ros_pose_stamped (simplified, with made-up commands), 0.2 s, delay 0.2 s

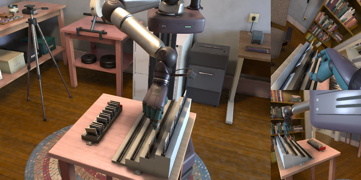R 656 -75 145, 1 0 -100, 94 -33 1, 34, tips 15 13 124, 15 80 125, 6 43 74, -10 40 66, -21 39 60. Base. Camera 1408 -150 720, -86 -1 -51, -2 100 2
pose: {position: {x: 0.6559, y: -0.0753, z: 0.1453}, orientation: {x: 0.817, y: 0.577, z: 0.001, w: 0.003}}
gripper: {position: 0.0335}
thumb: {thumb_x: 0.0147, thumb_y: 0.0129, thumb_z: 0.1240}
index: {index_x: 0.0154, index_y: 0.0797, index_z: 0.1252}
middle: {middle_x: 0.0065, middle_y: 0.0432, middle_z: 0.0737}
ring: {ring_x: -0.0097, ring_y: 0.0399, ring_z: 0.0665}
little: {little_x: -0.0215, little_y: 0.0388, little_z: 0.0598}
base: {forward: 0.0000, left: 0.0000, turn_left: 0.000}

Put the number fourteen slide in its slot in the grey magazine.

pose: {position: {x: 0.6549, y: -0.0767, z: 0.1201}, orientation: {x: 0.814, y: 0.580, z: 0.001, w: 0.002}}
gripper: {position: 0.0343}
thumb: {thumb_x: 0.0148, thumb_y: 0.0135, thumb_z: 0.1240}
index: {index_x: 0.0154, index_y: 0.0796, index_z: 0.1252}
middle: {middle_x: 0.0065, middle_y: 0.0437, middle_z: 0.0731}
ring: {ring_x: -0.0098, ring_y: 0.0398, ring_z: 0.0664}
little: {little_x: -0.0213, little_y: 0.0388, little_z: 0.0598}
